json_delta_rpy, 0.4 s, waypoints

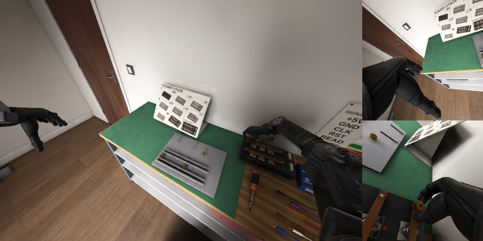R 577 -494 84, 0 0 -100, 82 57 0, 24, tips 13 21 104, 20 57 105, 5 58 106, -8 33 55, -18 33 50. L 424 331 404, 0 0 -100, -100 0 0, 81, tips 13 10 103, 18 -89 104, 3 -90 105, -11 -90 102, -24 -88 86. Base. Camera 137 -11 665, 75 -10 -65, -13 -99 0

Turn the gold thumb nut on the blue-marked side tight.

{"right": {"position": {"x": 0.5, "y": -0.6, "z": -0.2}, "rotation": {"roll": -0.1, "pitch": 0.1, "yaw": 0.0}, "grip": 0.17, "thumb": {"thumb_x": 0.0, "thumb_y": 5.0, "thumb_z": 0.0}, "index": {"index_x": 0.0, "index_y": -5.5, "index_z": 0.0}, "middle": {"middle_x": 0.0, "middle_y": -7.1, "middle_z": -0.8}, "ring": {"ring_x": 0.0, "ring_y": 0.1, "ring_z": -0.5}, "little": {"little_x": 0.1, "little_y": 0.0, "little_z": 0.1}}, "left": {"position": {"x": 0.8, "y": -0.1, "z": -0.2}}, "base": {"forward": 0.1, "left": 0.0, "turn_left": 0.0}}
